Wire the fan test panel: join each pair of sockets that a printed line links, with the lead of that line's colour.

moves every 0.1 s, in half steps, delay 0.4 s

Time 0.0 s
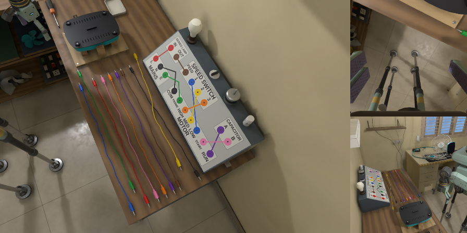C566 R376711434500600500578500437120e296677467

hold
B500499499
B500496498
B500492496
B500488494
B499484492
B499481490
B499478488
B499474486
B499471485
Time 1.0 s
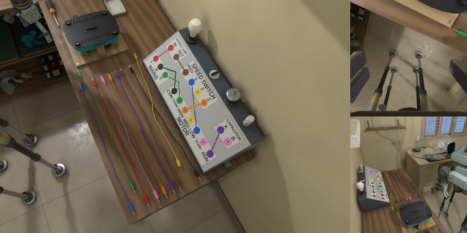C566 R379711431500600500577500436120e300677465

B499468484
B498464482
B498462480
B498461479
B498460479
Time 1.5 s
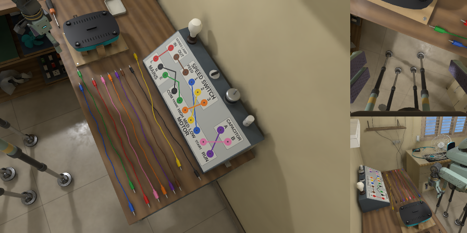C566 R392711418500600500574500432120e314677456

B498458478
B498456477
B498454477
B498455477
B498454476
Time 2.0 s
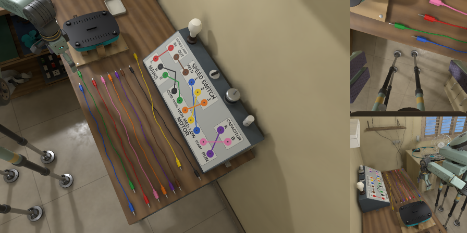C566 R410711398500600500569500428120e337677439

B498455476
B498456477
B497457477
B498458478
B498459479
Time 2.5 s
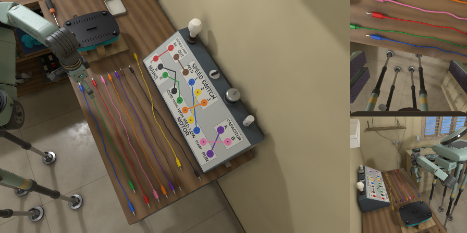C566 R434711368500600500562500422120e363677417

B498460480
B498463481
B499466482
B499468483
B499471485
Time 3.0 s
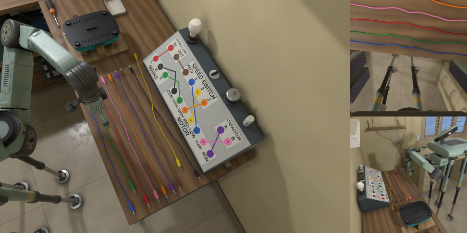C566 R452711339500600500555500417120e386677394

B499474486
B499478488
B499481490
B499485492
B500489494
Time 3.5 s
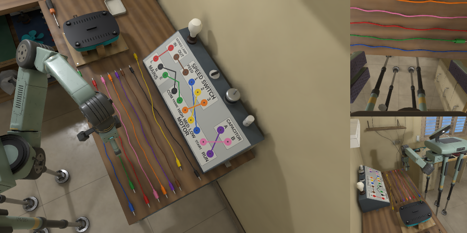C566 R464711316500600500550500413120e402677375

B500493497
hold
hold
hold
hold
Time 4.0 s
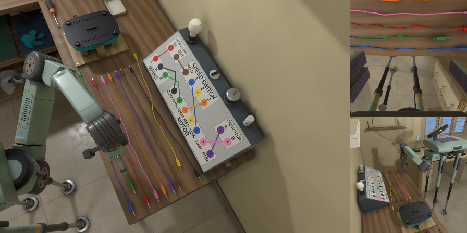C566 R470711303500600500547500412120e410677365

hold
hold
hold
R500500498
R499502494496498502500
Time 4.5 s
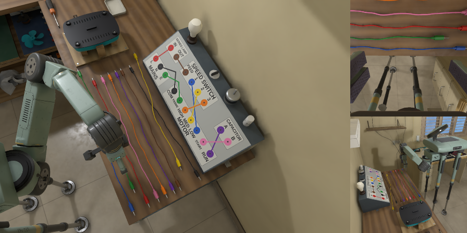C566 R471711302500600500547500411120e410677364

R496506485488496503500e496506504
R493510475481494504500e491510505
R490510465475492505500e491512505
R489508454469490508500e489516509
R488504446460486511500e487520511
R489498436454482513500e484526512
R490488432448478516500e480528512
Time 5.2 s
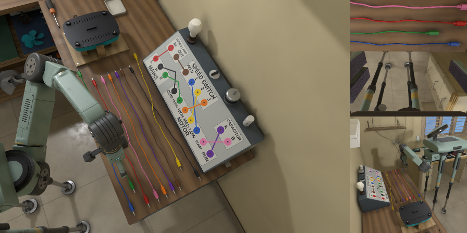C566 R470712298498600490550493413120e409678365

R491476426441474519500e478534514
R496460427437470523500e476536513
R504444432432464528500e472538513
R515426439428458534500e470542513
R529412455423456539500e466546514
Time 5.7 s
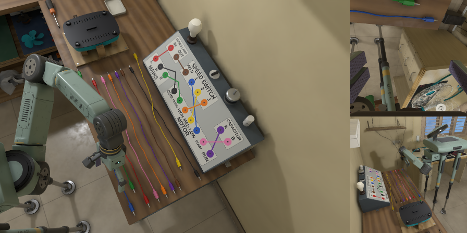C566 R467712282492587452565468431120e406683367

R545400475418452547500e466550512
R564394501415448552500e465552510
R579398529415448558500e465554508
R592410553418450561500e471550507
R607424565420452565500e481540506
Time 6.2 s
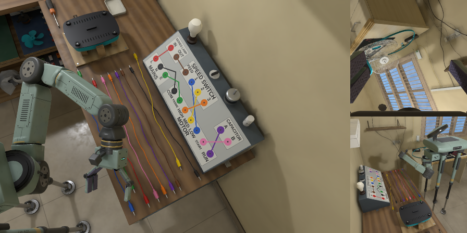C566 R471693267499539408592464484120e399693370

R614448562428456566500e500518502
R617476548440460567500e516496500
R617502530451464571500e532482500
R615530516459464574500e545472497
R602560504469466577500
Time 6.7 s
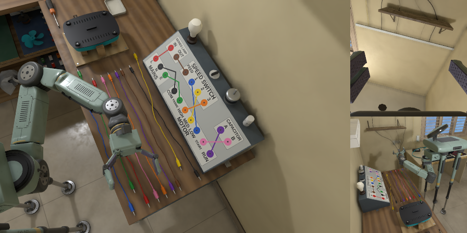C566 R494670277540478411590527533120e392703372

R581590495477470580500e551470492
R561610491482472584500e554472490
R543620495486472585500e552472488
R530618503490472583500e554474486
R527600523491468577500e554478486
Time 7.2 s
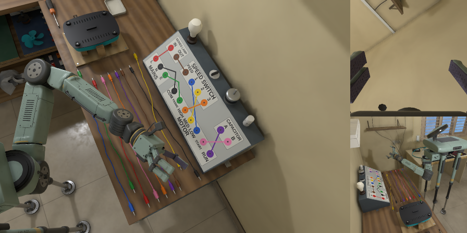C566 R523677283577490438538586533120e400697371

R529576542490466569500e554484486
R532556556489462563500e556494486
R529546560489460559500e558498485
R520540555490462555500e558502483
R509534547490466553500e552500482
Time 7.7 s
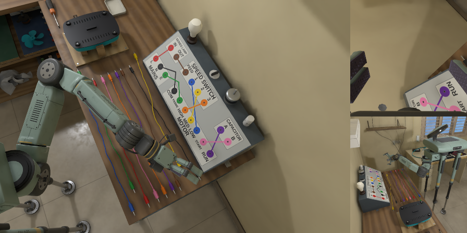C566 R534705285580543458462590521120e414691368

R497530540490468551500e550502482
R490526531492472547500e546502481
R485520522493476545500e545502481
R480516516495478542500e541502481
R476512513496482538500e536502482
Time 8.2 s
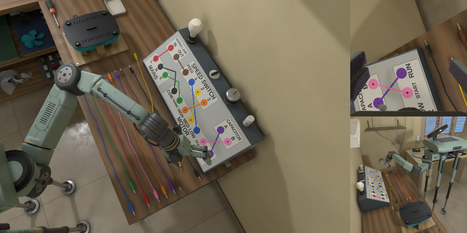C566 R539717299558577474419558491120e429691364

R477508509496486536500e534502482
R479504506497488530500e526498485
R479502504499490526500e524502487
R483500504499492522500e520502488
R486500502498494518500e517502490
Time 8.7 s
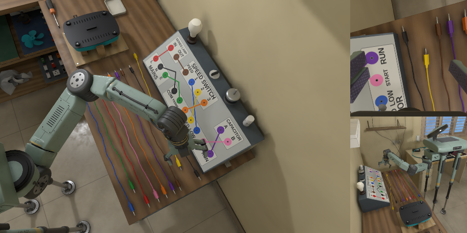C566 R534721304529593478407522471120e440692360

R490500503499496512500
R494500501499498508500
hold
hold
hold
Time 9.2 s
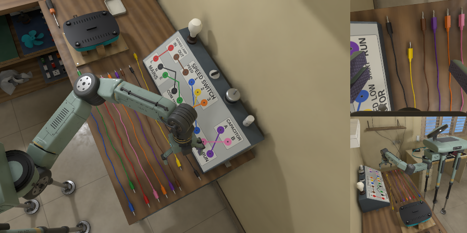C566 R529722305511597477407502463120e446693356

R500504500500500500482
R500510502500500500464
R500516502
R500518502500500498460
R500522502500500498460
R500524502500500500460
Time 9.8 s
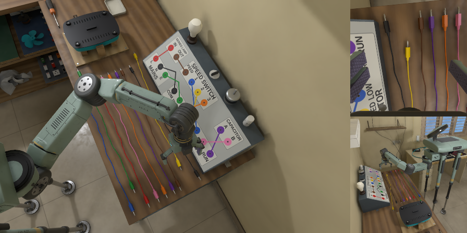C566 R528722305509597477407500463120e446693356

R502524502500500500460
R502524502500500500460
R500524502500500500460
R500522502500500500460
R500518500500500500460
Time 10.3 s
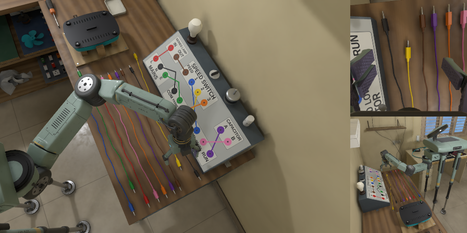C566 R528727306509597477407500463098e446696357

R500516500500500500460
R500514500500500500468
R500510500
R500506500
Re498492500
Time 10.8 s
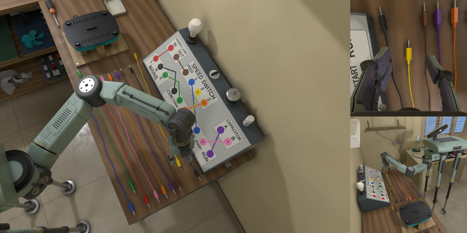C566 R529733306509597477407500463052e445700358

hold
hold
R500516502
R500534502
R498542502
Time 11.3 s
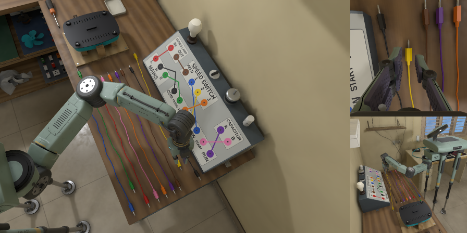C566 R529735306509597477407500463020e445701359

R500538502
R500532502
R500528500
R500522500
R500516500
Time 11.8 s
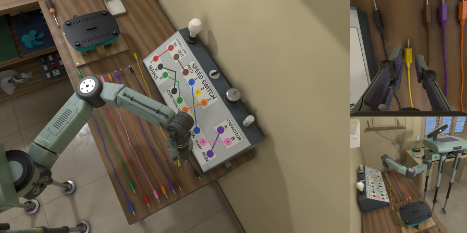C566 R528741307509597477407500463020e444703360

hold
R500504500
R500504500500500500488
Re500494500
hold
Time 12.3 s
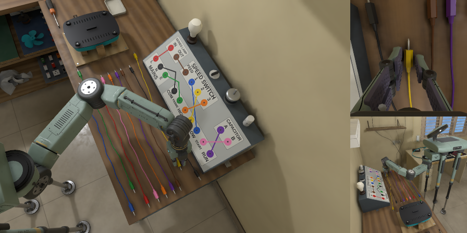C566 R528748307509597477407500463020e444708360

R498504500500500502500
hold
hold
hold
hold
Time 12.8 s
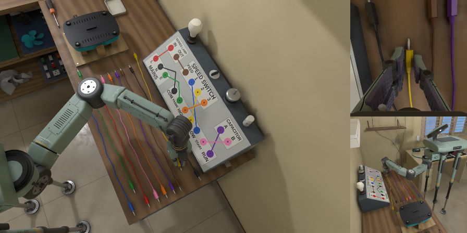C566 R529748307510597478407501463014e444707360

R498474500
R498444502500498502500
R493414507498492500500e492454497
R484406512496484502500e484450500
R478422518489466505500e471464509
R472446517483448508500e460482517
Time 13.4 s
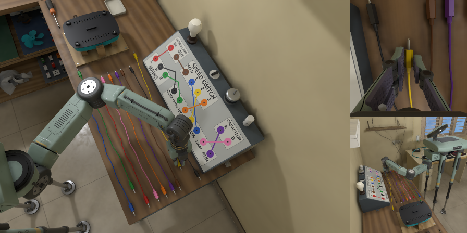C566 R528744307509597477407500463013e444706360

R470468515481442508500e451492522
R470476515481442510500e449494522
R472480513479442512500e454496519
R474482513476442513500e454496517
R479482512476442513500e454496515
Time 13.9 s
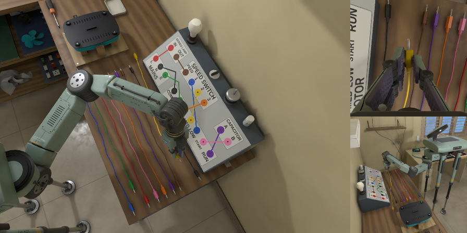C566 R523725310513595472423492437013e438697362

R482482512476442515500e460496511
R486484513476444517500e463496510
R490486513474446517500e465494508
R492486515474446517500
R496486518474448519500
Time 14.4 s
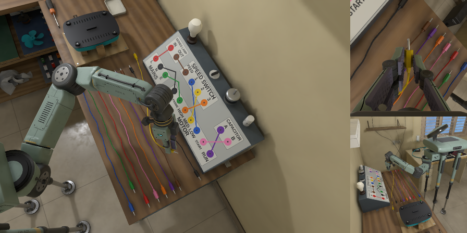C566 R516720314521590463467470410013e425695367

R502484520471446521500
R507486523469448521500e475496503
R511488525469448521500e480492502
R515488528469450523500e486492500
R519490528469452525500
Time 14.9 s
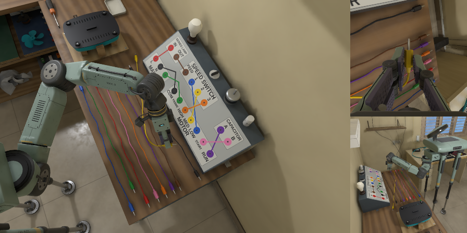C566 R514716318527584454519448417013e416694369

R522490533467452524500
R524492539467452526500
R527498543469454527500e504496498
R533508546471462523500e514498498
R537518549476470519500e520510498
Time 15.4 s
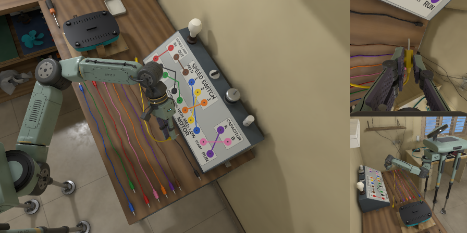C566 R518713325534576445563438454013e412693369

R539536547487482511500
R538548541
R533546530500498500500
R525538523
R513522510
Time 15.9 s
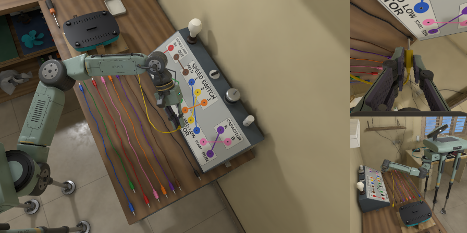C566 R526715337539569438585447495013e414694369

hold
R500500500
hold
hold
R504502500
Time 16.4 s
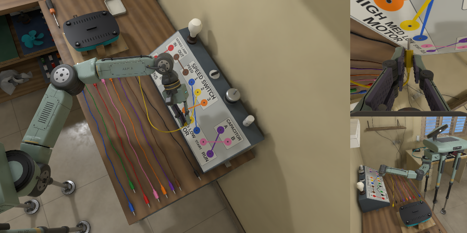C566 R533724343539568439585448496013e421700369

R508506503
R509508507
R509510509
R507510509
R505508509
R503506508
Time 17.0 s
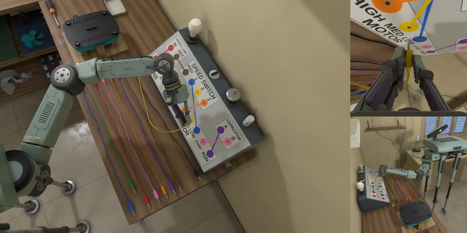C566 R534725344539569439585448496013e422700369

R503506506
R504506504
hold
R502502502
hold
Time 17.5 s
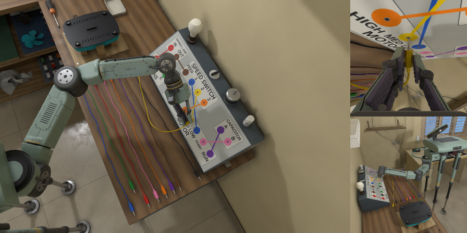C566 R535727346539569439585448496013e424702368

hold
R502500504e500494500
R501500510e502490498
R500500514e504492498
R500502516e500502500
R502502516
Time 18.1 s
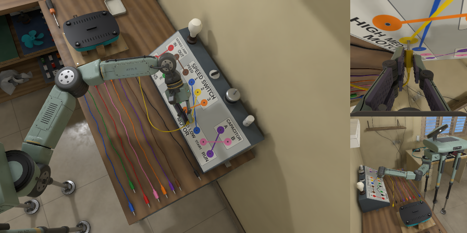C566 R536728346539569439585448496013e424702368

R502502514504498500500
R501502508516490500500
R502504504528482499500
R500502502534480498500
R500500500532482498510
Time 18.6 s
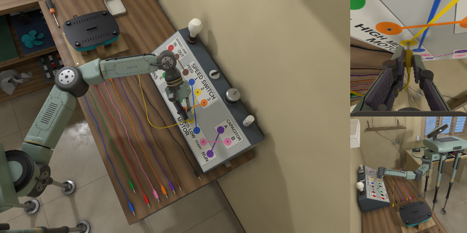C566 R536727349539568438585448496013e425702368

R498500500520488498505
hold
R500500502
R500498500502498500500e498486496
R495490493514492502500
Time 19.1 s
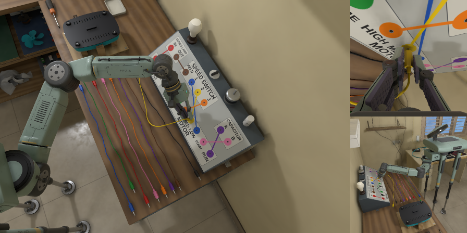C566 R536727350547579461585447496014e418692368

R487482488524486501500e475448487
R489482489520488498500e481470494
R494490497e492498501
Re500510504
hold
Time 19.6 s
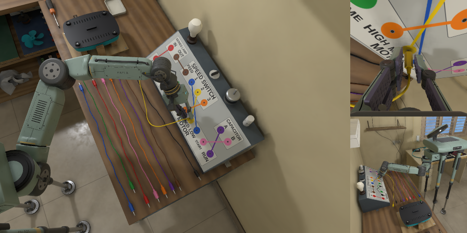C566 R535727350548582468585448496018e416687367

R500500498
R500500498500500500482
hold
R500500500
hold
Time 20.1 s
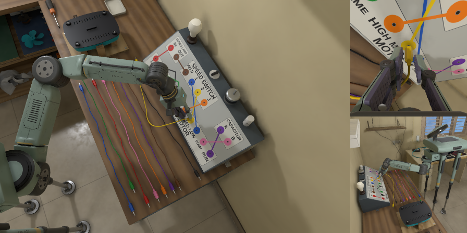C566 R534724349551584478585448496018e413684366

hold
hold
hold
hold
hold
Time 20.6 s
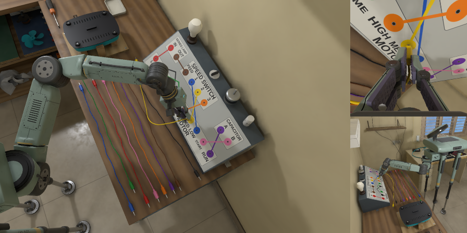C566 R534724348551584478585448496005e413684366

R504506502
R505510505
R507516505
R509518505
R511520507
R511520507
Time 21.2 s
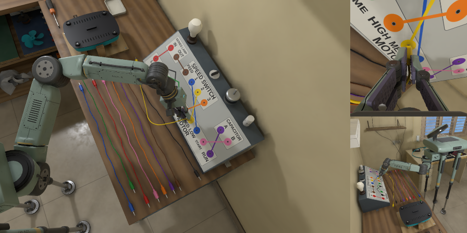C566 R534724348550584478585448496005e413684366

R509518507
R511520507
hold
hold
R505514505
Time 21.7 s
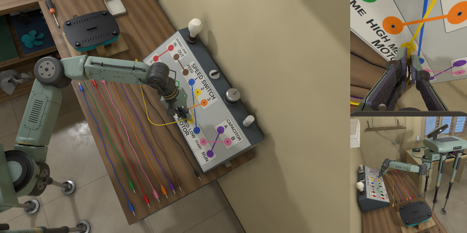C566 R535725349550583477585447496005e414686367

R502508502
R500502502
R498500502
R498498500
hold
hold
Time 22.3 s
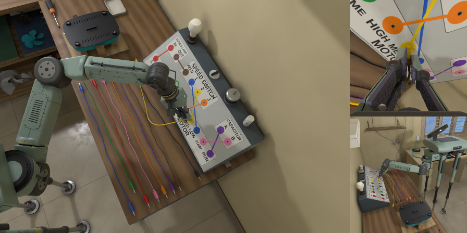C566 R535725349551583478585447496005e414686367

R498498500500500500512
hold
hold
hold
hold
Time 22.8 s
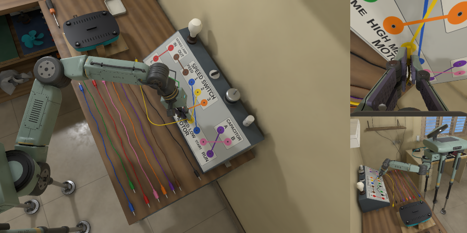C566 R534725349551584478585448496005e414685367

hold
R494488503
R481464508
R464436516500500500503e476494501
R451412524
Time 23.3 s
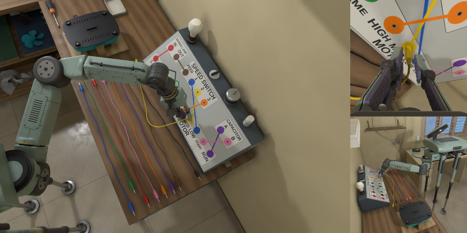C566 R534725349551584478585448496018e414685367

R435420541503496510500e470486498
R414442564511488525500e476484497
R402478583516482534500e480496500
R394500596518480534500e473504503
R396512601516480532500e468500502
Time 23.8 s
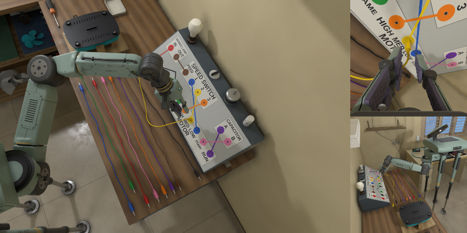C566 R527713352551583478585447496021e409683367

R401518605517480530500e464486496
R412524613519482528500e475482493
R426528618519484528500e491488495
R439534626519484526500e506492497
R451540629519482524500e520498500
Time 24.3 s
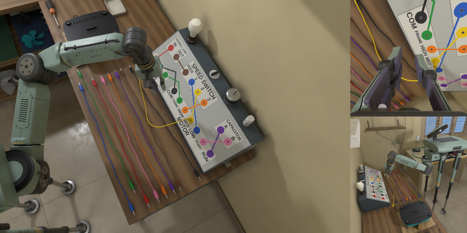C566 R502706373530595496595470504021e401682367

R461544628518484522500e530506502
R470546621518486518500e536514504
R475554608514490514500e534522506
R480560582509494509500
R485564557
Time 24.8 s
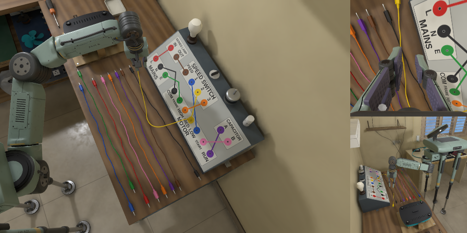C566 R484714404506599514598491516021e399680366

R492564531
R496548516504500500500
R499524506
hold
hold
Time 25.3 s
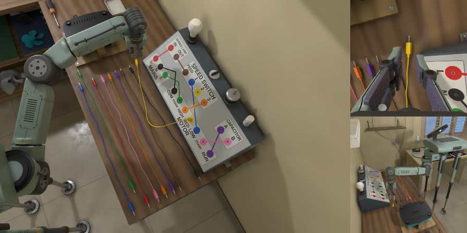C566 R478728429494597522597500524021e406686368

hold
R500518496500504500500
R499536494
R499544494500504500500e483512504
R498540496
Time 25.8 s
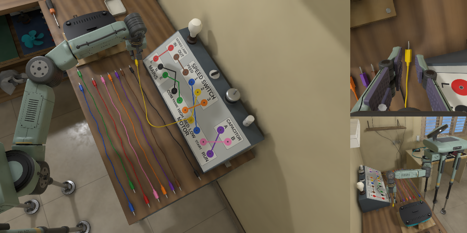C566 R477734431494597524597500524021e405689369

R500536496
R500532498
R500524500
R500516500
hold
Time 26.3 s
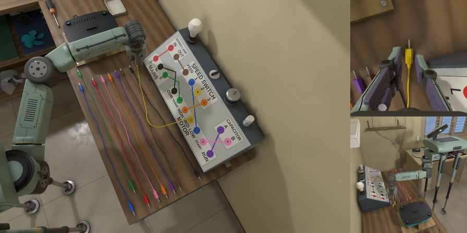C566 R477742429495597524598500521021e402692370

R500504500
R500504500498500500488
hold
hold
hold
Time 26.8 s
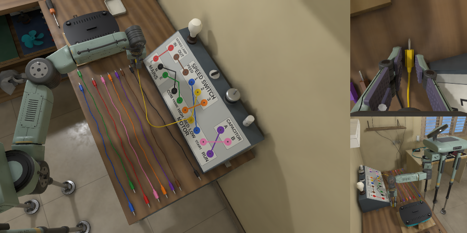C566 R477748429495597524598500521021e401695371

R502502500
hold
R502502500500500500490
hold
hold
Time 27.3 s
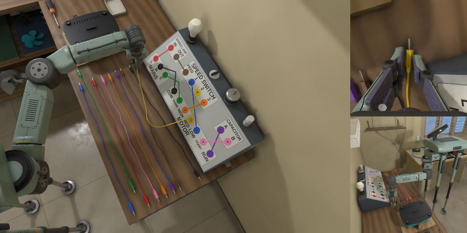C566 R477748429495597523598500521013e401695371

hold
hold
R502474496
R507446491500500498500
R515420472495500493500e503458488
R526410451487500486500
